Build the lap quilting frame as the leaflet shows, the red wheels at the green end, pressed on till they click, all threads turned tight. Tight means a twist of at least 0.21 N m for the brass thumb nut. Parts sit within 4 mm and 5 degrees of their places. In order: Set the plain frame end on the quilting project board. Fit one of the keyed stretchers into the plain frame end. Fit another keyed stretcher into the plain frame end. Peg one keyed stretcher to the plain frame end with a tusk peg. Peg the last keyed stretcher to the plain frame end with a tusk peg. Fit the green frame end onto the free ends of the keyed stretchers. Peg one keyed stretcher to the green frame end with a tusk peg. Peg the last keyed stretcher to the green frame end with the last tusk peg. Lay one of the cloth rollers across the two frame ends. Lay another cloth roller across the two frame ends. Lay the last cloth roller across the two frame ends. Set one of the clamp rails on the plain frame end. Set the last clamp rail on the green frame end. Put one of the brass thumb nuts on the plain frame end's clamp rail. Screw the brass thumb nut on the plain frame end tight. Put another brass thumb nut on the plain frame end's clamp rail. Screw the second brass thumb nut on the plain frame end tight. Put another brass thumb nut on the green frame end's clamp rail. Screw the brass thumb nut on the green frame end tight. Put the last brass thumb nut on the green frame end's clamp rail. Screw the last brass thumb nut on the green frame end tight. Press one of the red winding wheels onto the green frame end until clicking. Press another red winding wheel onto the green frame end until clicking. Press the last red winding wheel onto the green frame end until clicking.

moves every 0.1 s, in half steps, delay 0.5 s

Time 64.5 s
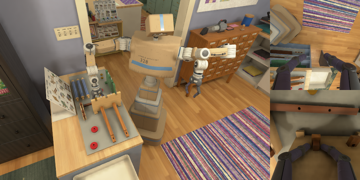C543 R433757481511598481591497542031t500477645i500524646e415664542 L611704459495599484558490419044t500530646i500470646e663633491

R450460516497500500500
R419484514
R396502513494502499500
R388510512494502499500
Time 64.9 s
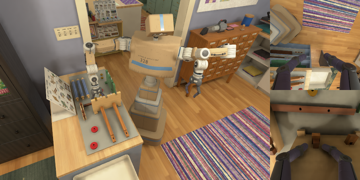C543 R433753481511598481591498542035t500474646i500526646e415663543 L611704459495599484558490419044t500530646i500470646e663633491

R391510513493502500500
R401508510
R415508509496500501500
R436504507496500501500
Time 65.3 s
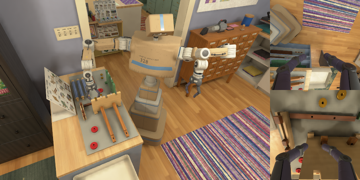C543 R417748484512597479591498541035t500474646i500525646e412661550 L611704459495599484558490419044t500530646i500470646e663633491

R459500505497502502500
R481498504
hold
hold
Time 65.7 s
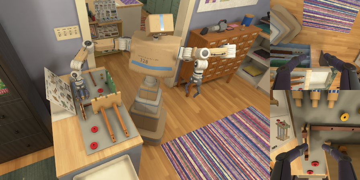C543 R398750486513596476591498541035t500474646i500525646e412663550 L610703459495599484558490419044t500530646i500470646e663633491

hold
R505512496
R507526493
R507534493
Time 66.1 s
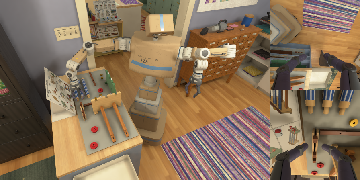C543 R390751486512596474592500540035t500474646i500525646e413664548 L610703459495599484558490419044t500530646i500470646e663633491

R507534493
R507530493
R507524493
R503514498
hold
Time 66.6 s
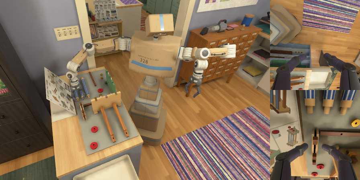C543 R390755485512596474592500540035t500474646i500525646e413667545 L610703459495599484558490419044t500530646i500470646e663633491

hold
hold
hold
Rt500504500i500495500
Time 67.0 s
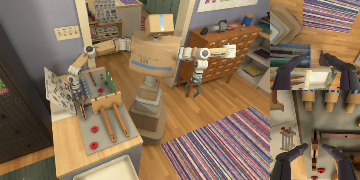C543 R391761483512596474592500540035t500474646i500525646e415670543 L610703459495599484558490419044t500530646i500470646e663633491

hold
hold
Rt500504500i500495500
Ri500495500
Rt500504500
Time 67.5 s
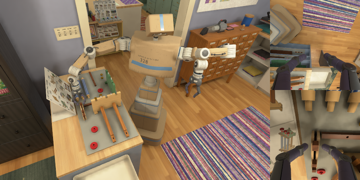C543 R391762483512596474592500540035t500474646i500525646e415671543 L611703459495599484558490419044t500530646i500470646e663633491

Rt500504500i500495500
Ri500495500
Rt500504500i500495500
Rt500504501i500500499
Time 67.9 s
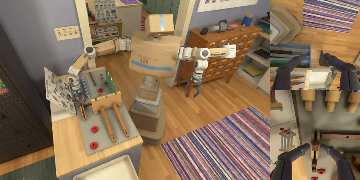C543 R391762483512596474592500540024t500479646i500519646e415671543 L611703459495599484558490419044t500530646i500470646e663633491

Rt500499500i500499499
Rt500509496i500482492
Rt500520489i500466482
Rt500528484i500458472
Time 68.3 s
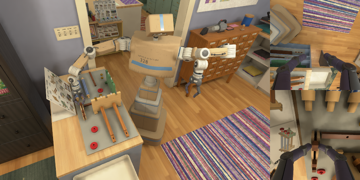C543 R391762483512596474592500540015t500484646i500515647e415671543 L611703459495599484558490419044t500530646i500470646e663633491

R501492502i500460473
R501472502
R504450502
R522434506e488452524
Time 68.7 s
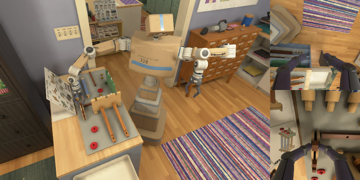C543 R391762483512596474592500540011t500486645i500513646e415671543 L611703459495599484558490419044t500530646i500470646e663633491

R544432513e485452541
R576444519503498500500
R604454524506498501500
R616460524
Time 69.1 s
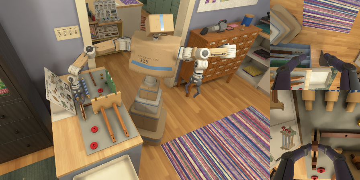C543 R391759483512596474592500540009t500486645i500512646e415670543 L610703459495599484558490419044t500530646i500470646e663633491

R619464525504500499500
R622464528504498499500
R622464528504498499500
R622464528506498501500e510472476
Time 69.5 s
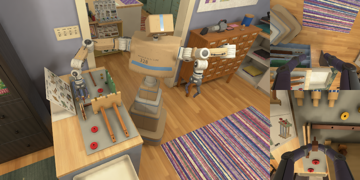C543 R402746486511596474591501541009t500487644i500512646e411661552 L610703459495599484558490419044t500530646i500470646e663633491

R616466524
R612482518506500498500
R600502512506500498500
R570528501
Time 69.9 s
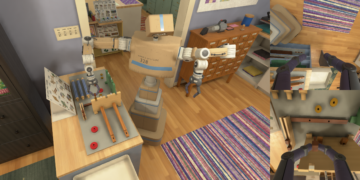C543 R427739491510597477591501541009t500487644i500512646e410658558 L611703459495599484558490419044t500530646i500470646e663633491

R542548489
R521552488
R509542489
R505524494
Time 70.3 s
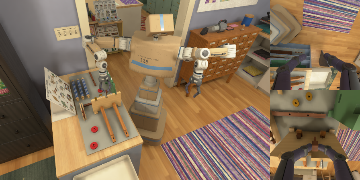C543 R450734496509598480591501541009t500487644i500512646e412653552 L611704459495599484558490419044t500530646i500470646e663632491

hold
hold
R500498503
hold
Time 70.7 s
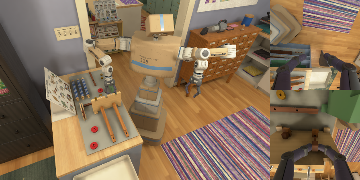C543 R458745493509598481591499541009t500487644i500512646e416658541 L611704459495599484558490419044t500530646i500470646e663632491

R502502499
R502506496502500499500
R502508496502500496500
R502508499
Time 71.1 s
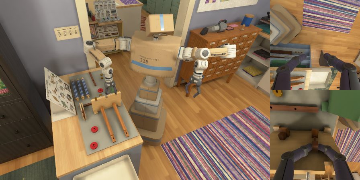C543 R459746493509598481591499541009t500487644i500512646e416658541 L611704459495599484558490419044t500530646i500470646e663632491

R501508502
R501510502
R501510502
R500510503
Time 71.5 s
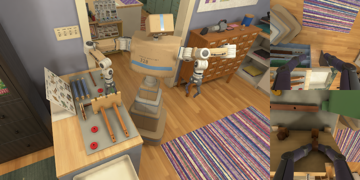C543 R459748492511598482591498541009t500487644i500512646e416659540 L611704459495599484558490419044t500530646i500470646e663633491

R500510503
R500510503
R501510502
R501510502
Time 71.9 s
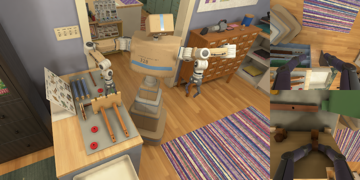C543 R459750492511598482591497541009t500487644i500512646e416661540 L611704459495599484558490419044t500530646i500470646e663633491

R501508502
R500508503
R500510503
R500512503
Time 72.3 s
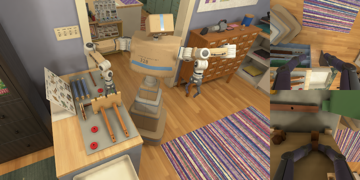C543 R459752492511598482591497542009t500487644i500512646e416662540 L611704459495599484558490419044t500530646i500470646e663632491

R501510502
R501510502
R501508502
hold
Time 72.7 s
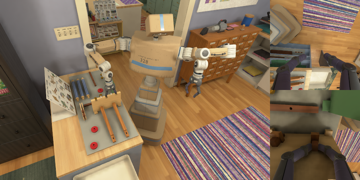C543 R459755493511598482591497541009t500487644i500512646e416664540 L611704459495599484558490419044t500530646i500470646e663632491

R501498502
hold
hold
hold
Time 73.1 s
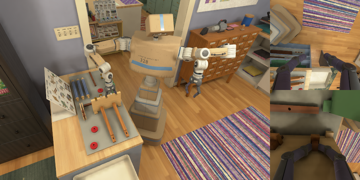C543 R459757493511598482591497542009t500487644i500512646e416665540 L611704459495599484558490419044t500530646i500470646e663632491

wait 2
Rt500524487i500463477
R500498500t500511495i500482492
Rt500499500i500500501
Rt500497500i500502500
Rt500496500i500504500
Rt500490500i500511499
Rt500490501i500512500
Rt500493501i500508500
Rt500498501
R497480507 L480500510501506502500e486488495
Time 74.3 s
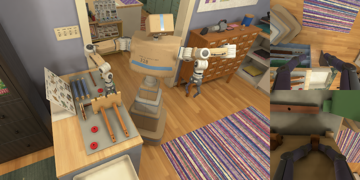C543 R459757493511598482591497541014t500484645i500515647e416665540 L611704459495599484558490419044t500530646i500470646e663633491

R495456511 L453504517502514503500e470474490
R490434517501500502500 L423506524502522503500e452470478
R485420523501500504500 L402508529504530505500e437474467
R479408532502500506500 L393508533505532506500e430480462
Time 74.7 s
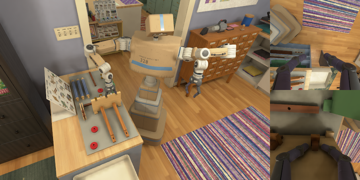C543 R459757492511598482591497541034t500475645i500525646e416665540 L611704459495599484558490419044t500530646i500470646e663632491

R472392540501500509500e495432541 L390510535506534508500e425488458
R468386545503502510500e502414548 L396510533506532508500e423498459
R468388545504502512500e510408552 L405508529505528506500
R468392545504502512500e515416555 L423506524505524506500
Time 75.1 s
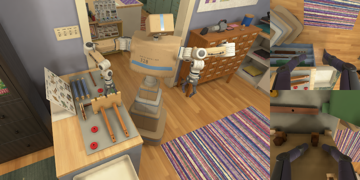C543 R458749494511598482591498541034t500475646i500525646e415661542 L602705462493599486550491414044t500530646i500470646e657628489

R471398541504502512500e520424555 L444504518504518505500
R477414536504502509500e520440548 L468502511501510504500
R484434526505502506500
R492462516
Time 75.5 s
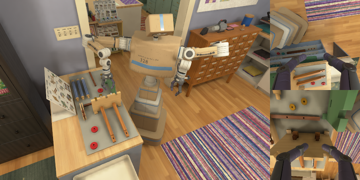C543 R451726503504598482591504541034t500475646i500525646e414642555 L577708469486599493527497404044t500530646i500470646e637624479

R497482507501500502500
hold
hold
hold
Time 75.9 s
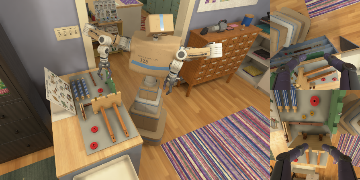C543 R445707510497598483591510539034t500475646i500525646e417631566 L566709472483598496516499401044t500530646i500470646e631625477

hold
hold
L504496499
hold
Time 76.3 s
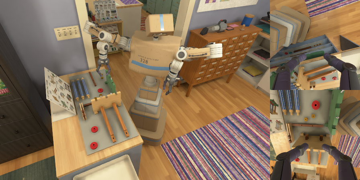C543 R444704512496599484591510539034t500475646i500525646e417630567 L566709472483598496516499401044t500530646i500470646e631625477

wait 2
B500500496
B500498485
B499496470
B499494454
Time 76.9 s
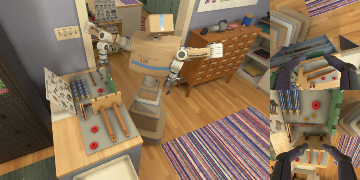C543 R444704512496599484591510539034t500475646i500525646e417630567 L566708471483598496516499401044t500530646i500470646e632625477

L500496503 B499492441
B498491432
B498491429
B498491428
B498491433
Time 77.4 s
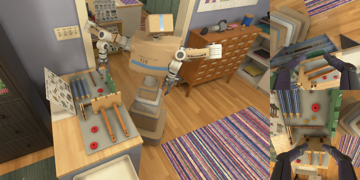C543 R440703518495599484594511534034t500475646i500525646e417630578 L560709471482598497511499401044t500530646i500470646e623625472

B499492442
B499494454
B499496468
B500498484
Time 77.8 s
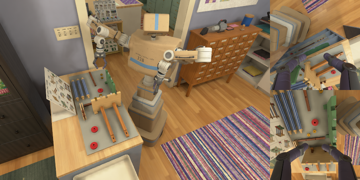C543 R430704543492599485598510515034t500475646i500525646e420630606 L539708472482598500491499400044t500530646i500470646e600625460

B501498490
B503497481
B506494465
B508492451
